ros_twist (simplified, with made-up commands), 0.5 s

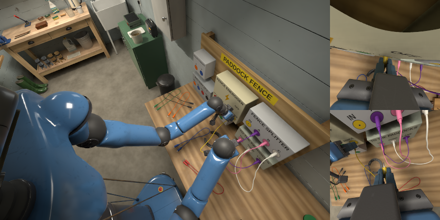R 576 27 266, 45 15 -88, -2 -98 -17, 11. L 721 180 191, 51 -15 -85, -1 -99 17, 11. Base. Camera 277 -117 1024, 12 55 -83, 89 -42 -15

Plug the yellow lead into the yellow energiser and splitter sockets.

right_twist: {linear: {x: 0.000, y: 0.000, z: 0.000}, angular: {x: 0.00, y: 0.00, z: 0.00}}
right_gripper: {position: 0.000}
left_twist: {linear: {x: 0.000, y: 0.000, z: 0.000}, angular: {x: 0.00, y: 0.00, z: 0.00}}
left_gripper: {position: 0.030}
cmd_vel: {linear: {x: 0.000, y: 0.000}, angular: {z: 0.000}}
